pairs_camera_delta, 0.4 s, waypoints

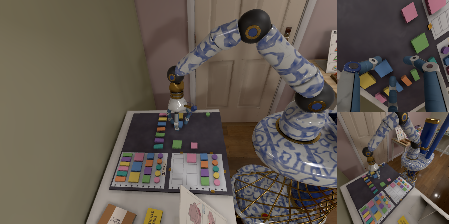R 50 59 918, 7 85 52, -94 24 -26, 57, tips 0 -37 147, 31 18 147, -32 18 147. Base. Camera 715, -11 -73 -68

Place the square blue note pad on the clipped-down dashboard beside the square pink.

position x=-2 y=-5 z=+11 rotation rx=+0.0 ry=+0.4 rz=+0.2 grip=+1 thumb thumb_x=+0 thumb_y=+0 thumb_z=+0 index index_x=+0 index_y=+0 index_z=+0 middle middle_x=+0 middle_y=+0 middle_z=+0 | base forward=+0 left=+0 turn_left=+0.0
